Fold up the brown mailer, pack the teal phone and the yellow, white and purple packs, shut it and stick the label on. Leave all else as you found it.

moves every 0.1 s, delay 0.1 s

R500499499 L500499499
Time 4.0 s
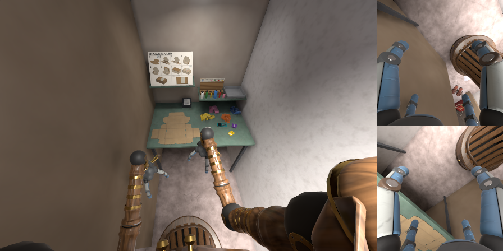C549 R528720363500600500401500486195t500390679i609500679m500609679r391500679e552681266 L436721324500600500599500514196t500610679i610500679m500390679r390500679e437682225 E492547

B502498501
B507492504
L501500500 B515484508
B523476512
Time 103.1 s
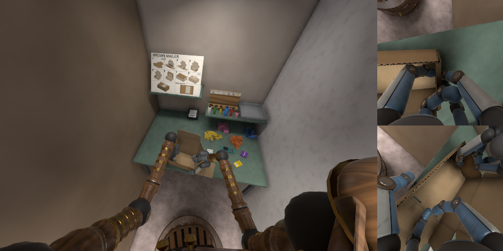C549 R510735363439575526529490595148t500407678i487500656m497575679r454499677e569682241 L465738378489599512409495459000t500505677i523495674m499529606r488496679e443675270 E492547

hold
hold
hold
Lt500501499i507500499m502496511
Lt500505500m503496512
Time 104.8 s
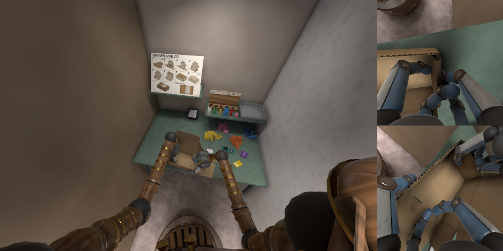C549 R509735363439575526530491595143t500412678i487500656m503575679r455501677e568682242 L465737378490599512409496459000t500509678i536495672m498527615r489498679e443675270 E492547

L500512499m505502496
L500515498499500501500i499501501m504498499
L500516497499500502500i498501501m503494504
Rt500501500m496496500r490499502 L500516496499500503500i497501500m501494506
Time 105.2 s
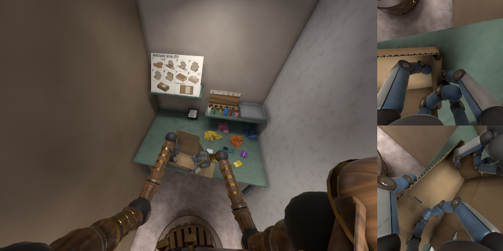C549 R509735363439575526529491595144t500412678i487500656m503576679r455501677e568682242 L465739380490599513409496459000t500509678i536495674m502530604r489498679e443675271 E492547

Rm493493500r483498503 L500516495i496502499m499496511
Rm491489500r483497503 L500515495499499503500i496503497m497497514
Rm492484499 Lt500496498i496503497m497497514
Rm495483499 L499514496499500503500t500492495i497504497m497497514
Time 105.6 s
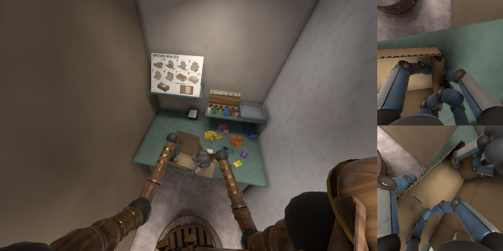C549 R509735364439575526529490595144t500413678i487500656m497576679r454500677e568682243 L465740380487598514409494459000t500509678i535494673m500529599r488498679e443675271 E492547

Rm499483499r483498503 Lt500488492i498505497m497497514r512503494
hold
Lt500495497i500501501m501497514r506502497
Lt500490493i500502503m502497514
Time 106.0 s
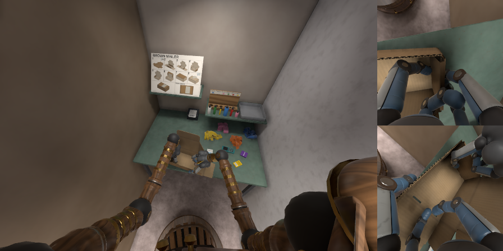C549 R509735364439575526529490595142t500413678i487500656m497575679r454498677e568682243 L465740380485598514409493458000t500508678i535494671m499529597r489498679e444675271 E492547

Lt500488492i493507502m503497514
Lt500486491i493506502m503497514
Lt500484489i493511501m504497514
Lt500482488i493511501
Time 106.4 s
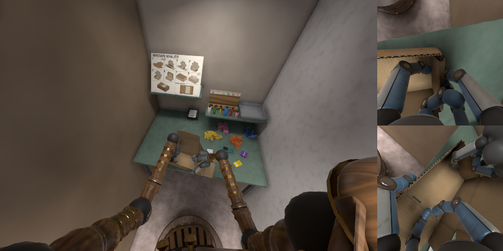C549 R509735364439575526529490595142t500413678i487500656m497574679r454498677e568682242 L465740380486598513409493458000t500508678i536494675m500529597r489498679e444675271 E492547

Lt500480487i493511501
Lt500478486i493511501
Lt500478485i493512501m501497514
Li491512499m500497514
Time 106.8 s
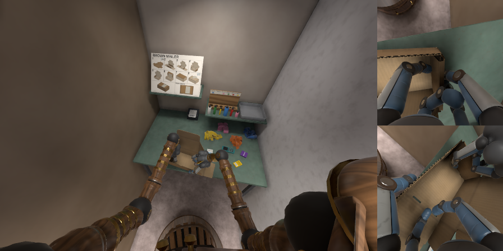C549 R509735364439575526529490595142t500413678i487500656m497574679r454498677e568682243 L465740380486598513409492458000t500507678i535495679m501529597r488497679e444675272 E492547

L500513496
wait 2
L499506496499501499500
L499499497499501497500
L499494497499501497500
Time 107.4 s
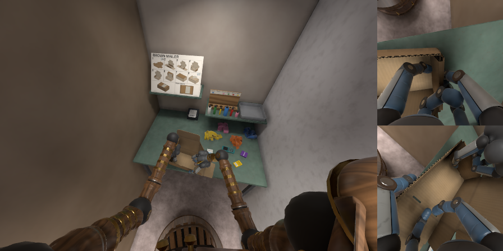C549 R509735364439575526529490595142t500412678i487500656m497574679r454498677e568682242 L465739379487598512409493458000t500507678i534495680m501529599r488497679e444675271 E492547

Rm504498500r492503502 L499489497498501496500
Rt500502501m507497500r486506503 L500488498498501495500t500498497m498497514
Rt500501502m509495499r483507503 L501491499499501496500t500501499i493507498m496496514
Rt500499502m509491499r483507503 L500495499499500498500t500502499i493508498m495496513
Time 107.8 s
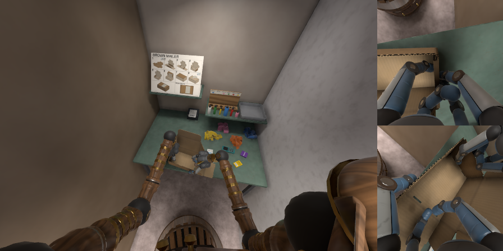C549 R509735363439575527529490595144t500413678i487500656m499576679r455500677e569682241 L465736378493599511409498459000t500507677i532503680m500527610r488497679e443675270 E492547

Rt500496501m508487499 L500498500t500495496i492508498m495495512
Rt500500499m507484499r483504503 L500501500500500502500i492508498m499497508
L500504500501501505500m503498503
L501506499501501505500
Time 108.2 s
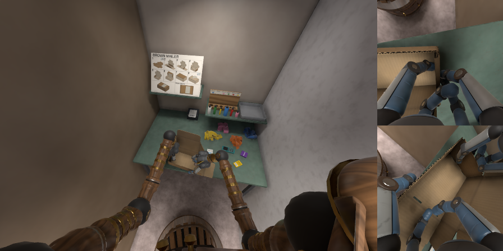C549 R509735363439575526530491595144t500411679i487500656m502575679r456501677e569682241 L465735378492599511409498459000t500509677i532505682m496524619r488499679e443675270 E492547

L501506499501500504500
Lt500495499m504502494
Lt500492498i491509497m505503490
Lt500488496m504504489
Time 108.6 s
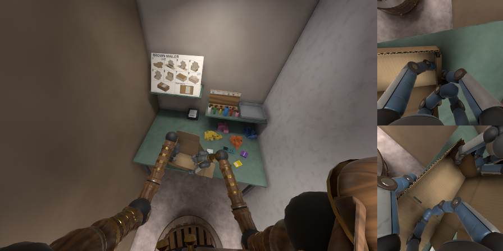C549 R509736363439575525529491595143t500412678i487500656m503575679r456501677e568682242 L465737378489599512409495458000t500509678i532506682m500525615r488499679e443675270 E492547

Lt500485492i491510497m501502495
L500504499t500483489m499500502
L500509499t500482487m498498505
L500514499500501502500
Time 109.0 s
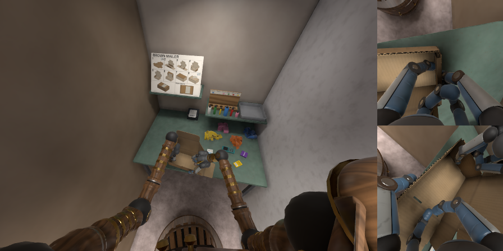C549 R509736363439575526529491595143t500412678i487500656m503575679r456501677e568682242 L465737378488599512409495458000t500507678i532505682m502527609r488498679e443675270 E492547

L501517499
L501519499500501503500
L501520499t500498498m499499506
L501519498499501503500t500497497m498498511
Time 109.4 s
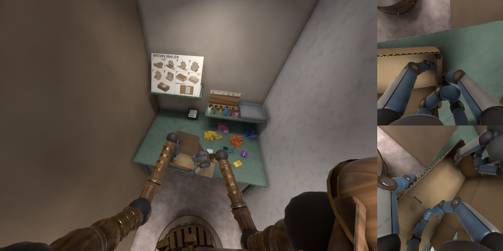C549 R509736364439575526529491595143t500412678i487500656m503575679r456502677e568682243 L465738380486598514410493458000t500506677i533505683m500527607r488497679e443675271 E492547

L500518498499501503500t500495495m498496514
L499517497499501503500t500491493m499496514
L499516497t500486490
Lt500480486m501496514
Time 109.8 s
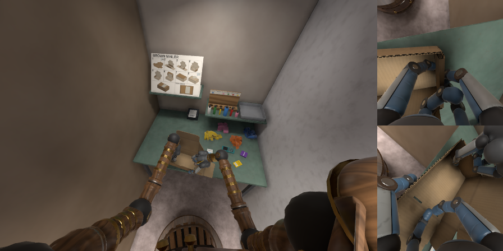C549 R509736364439575526529491595143t500412678i487500656m503575679r456502677e568682243 L465739380485598515409492458000t500510677i532506682m499529604r488500679e444675271 E492547

hold
hold
L499518497
L499519497
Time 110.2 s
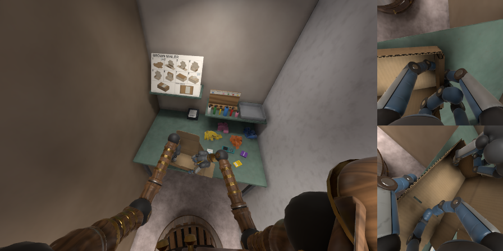C549 R509736364439575526529491595143t500412678i487500656m503575679r456502677e568682243 L465739380484598515410492458000t500509677i533506682m499529603r488499679e444675271 E492547

L499519497
L499518497498501500500t500489495m501496514
L498513497498501499500t500483490m502496514
L498506497497500498500t500477485
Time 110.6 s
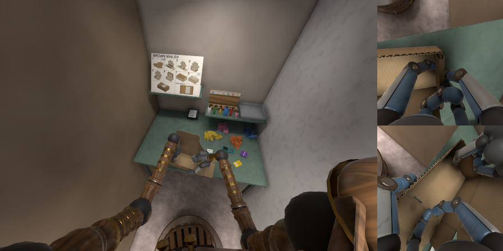C549 R509736364439575525529491595143t500412678i487500656m503574679r456502677e568682243 L465739380485598515409492458000t500509678i533507683m500529603r488500679e444675271 E492547

L498499498497500498500t500477485m503496514
L499494498t500477485m502496514
L500494498499501499500m501496514
hold
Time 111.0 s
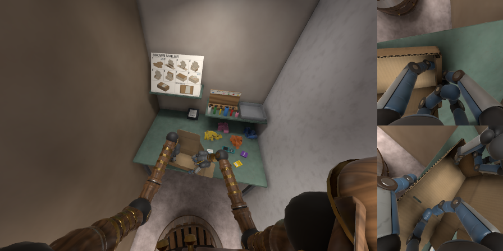C549 R510735363440575526530492595141t500412678i487500656m504573679r456501677e568682242 L465737378487598512409494458000t500507678i534505684m501528609r488497679e444675270 E492547

hold
hold
Lt500513504i506494499m498498504r493503501
Lt500510501i507488499m496496506
Lt500511501i507488499m495495508r493503501
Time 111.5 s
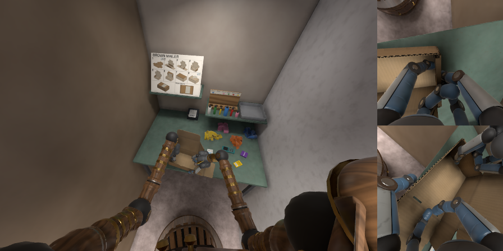C549 R509735363439575526530491595141t500412678i487500656m503573679r456501677e568682241 L465737378488598512409494458000t500508678i535505683m501527611r487497679e443675270 E492547

Lt500511500i507496498m496496506r493501500
Lt500513501i505504498m499498504r493500500
Lt500515503i500506498m503500501r493500500
Lt500509502i497504498m505502498r493500500
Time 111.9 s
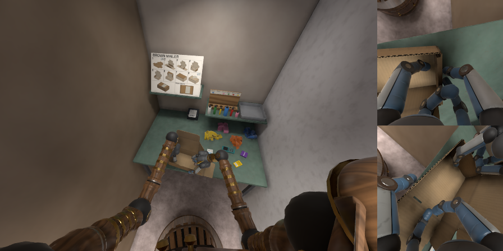C549 R509735363439575526529491595141t500412678i487500656m504573679r456501677e568682242 L465737378488599512409494459000t500524679i543496681m496524616r478500680e443675270 E492547

L499501499m505504494r494500499
Lm505505493
Lm502504495
Lt500499499m499500500
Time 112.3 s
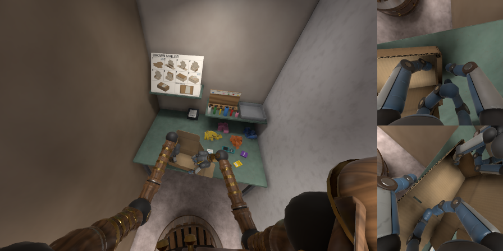C549 R509735363439575526529491595141t500412678i487500656m504573679r456501677e568682242 L465737378488599512409494459000t500533681i541500679m502527611r471500679e443675270 E492547

Lt500498498m497498503
L500498499t500497498
L500490498498499495500m499498502
L500482498496498489500
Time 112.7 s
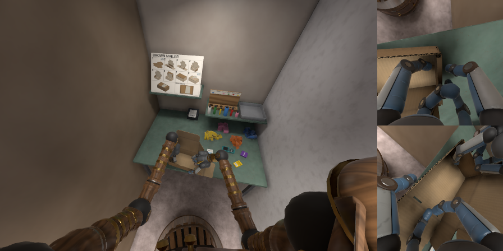C549 R509735363439575526529491595141t500412678i487500656m504573679r456501677e568682242 L465737378488599512409494459000t500531680i540500679m501527612r470500679e443675270 E492547

L498477497496498487500
L496474495498498487500
L494473494499499486500
L493474494500500487500
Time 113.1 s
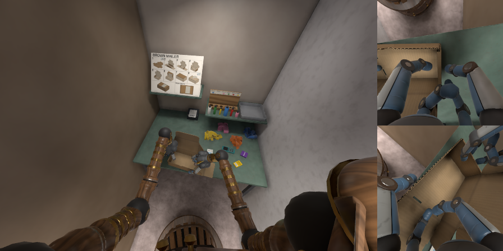C549 R509735363439575526529491595140t500412678i487500656m505572679r456501677e568682241 L465727376506599508410509457000t500530679i540500679m500526613r470500679e441675270 E492547

L496483496500500492500
L499494498
hold
hold
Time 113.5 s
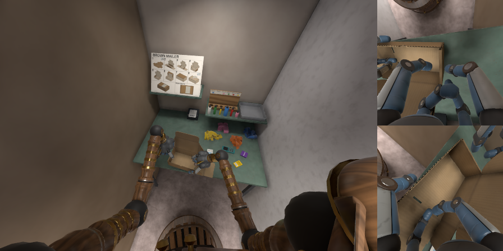C549 R509735363439575526529491595140t500412678i487500656m505572679r456502677e569682242 L464720375518598509412520456000t500530679i540500679m500526613r470500679e440676269 E492547

hold
Rt500498501m500513500r488498503
Rm500517499r483496503
Rm500517499r483495503
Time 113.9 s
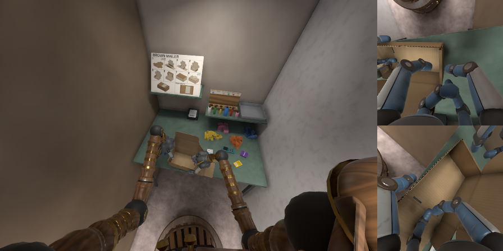C549 R509735363439575526529491595146t500411679i487500656m505577679r456502677e569682242 L464720375518598508412520456000t500530679i540500679m500526613r470500679e439676269 E492547

Rm500509499r483494503
Rm500500501r483493503
Rm500496501
hold
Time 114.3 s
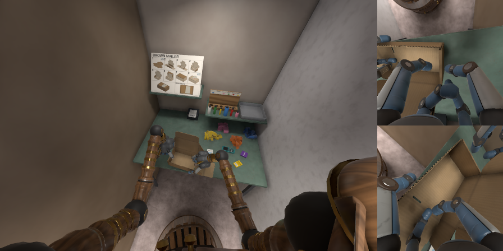C549 R509735363439575526528490595158t500410679i487500656m505588679r456499677e569682241 L464720375518598508412519456000t500530679i540500679m500526613r470500679e439676269 E492547

Rr483496503
Rr483497503
Rm500499500r483498503
Rr483499503
hold
R499504498r483500503 L499499497501500499500t500496500i496500500m500485536r503500500
R495498499497505502500 L497496484504498496500t500494500i491500500m500451566r505500500
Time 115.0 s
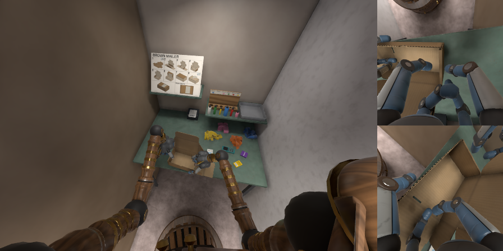C549 R509735363439575526528490595155t500410679i487500656m505584679r456500677e569682241 L464720375518598508412519456000t500530679i540500679m500526613r470500679e439676269 E492547

R494492498494509502500 L498494470506497493500t500494500i487500500r505500500
R504491494494507499500r483497503 L508494468504498491500t500494500i487500500m499467529r505500500
R518492491494503495500r486496502 L521496474501499490500i488500499r505500500
R529494490494499493500r494497501 L533500484497500491500i493500499r504500500
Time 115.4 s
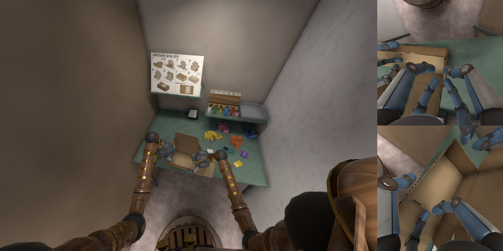C549 R509733362441576526536496593155t500410679i487500656m505584679r442500680e569682240 L465718365526595515416530455022t500523679i529500680m500481677r475500679e439680255 E492547

R535496490495496492500m499500500r506501499 L535502491494501492500t500498498i497500498m500502499r503500498
R538498489496495491500m497500500r511502499e503499503 L522501497t500500499i498500500m500500501r501500500
R537497488497494491500m496500500r510502499 L507500499499500498500
R538496486499492491500r506501499 Lt500501501m500499501r500500501
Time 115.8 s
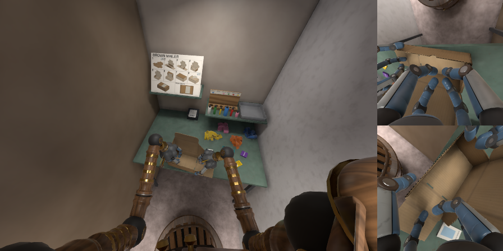C549 R524731357450584518533499595154t500410679i487500656m504584679r441499680e570682240 L478718361536593510419536454020t500520678i522500678m500480678r479500678e440680254 E492547

R537496486501492491500
R523497491501495494500m499500499
hold
hold
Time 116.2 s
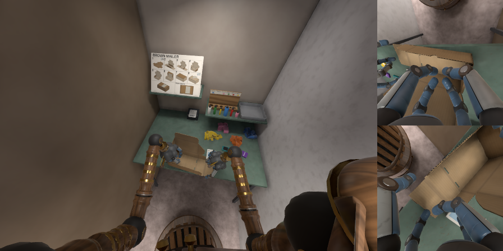C549 R538730352458590514523495597154t500410679i487500656m501584679r447500679e572681239 L478718361537592510420537454022t500521679i521500679m500479679r479500679e440680254 E492547

hold
R502500503501494499500t500510499i520500512m499497500r504500499 L509507513497501500500
R505501507502489498500t500515500i559500523m499491501r506500500 L518516526494502501500
R506503510501487497500t500518500m500487501 L517524526494502501500
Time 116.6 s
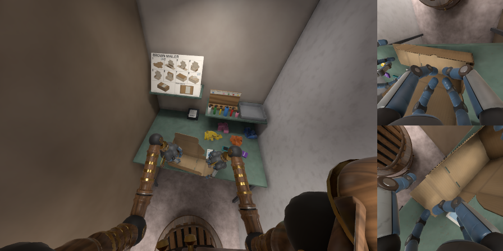C549 R539730353458590513519495598151t500413679i491500659m500584678r448500679e571682241 L480720363537593508419536453022t500521679i521500679m500479679r479500679e440679257 E492547

R506504510501486497500t500513500m500488500r504500500 L511529517496501501500
R505502508501487497500t500511500i514500502m500489500 L507532506499501500500
R505501507501487496500t500512500m500488500 L503532499
R505501507502487496500t500512500m500488500 L500525497
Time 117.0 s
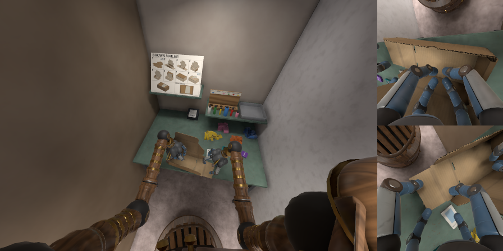C549 R542732356459591506498492600117t500433679i545500679m500569679r453500679e565682248 L486732370536593500418532453022t500521679i521500679m500479679r479500679e441675267 E492547

R505502508502487497500t500513500m500488500 L500517497
R505503509501487497500t500513500m500487500 L500513498
R505503510501487497500t500506500m500487500 L500512499
R505502510501487496500t500505500m500494500 L500510499t500504502
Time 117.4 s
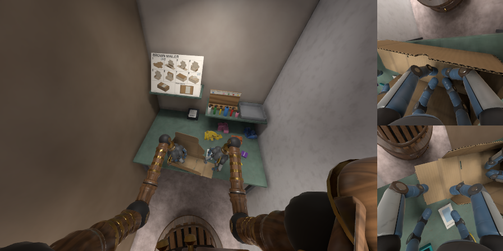C549 R545733361462593500477490597086t500449679i546500679m500555679r454500679e558682258 L486741371536593501418532453019t500517677i521500679m500479679r479500679e442676267 E492547

R505502509501487496500t500502500i499500500r501500500 Lt500507504
R505503509502487497500t500505498i494500498m500496498r506500498 Lt500509505
R505502509502488497500t500501500i500500499m500498500r500501500 Lt500510505r497503502
R503501505i502500500r499500500 L500508497499500500500t500512506
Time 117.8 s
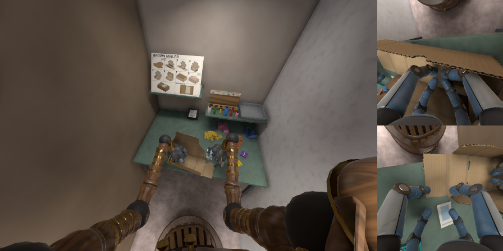C549 R547735365467594495457490590073t500454679i544500679m500547679r455500678e553681267 L486741371536593502418533453016t500514675i521500679m500479679r481498678e442676268 E492547

R501499501500498499500i503500501 Lt500513506r496503502
R501499499500500499500 Lt500514507r496504503
Lt500515508r495504503
R499500500 Lt500516508
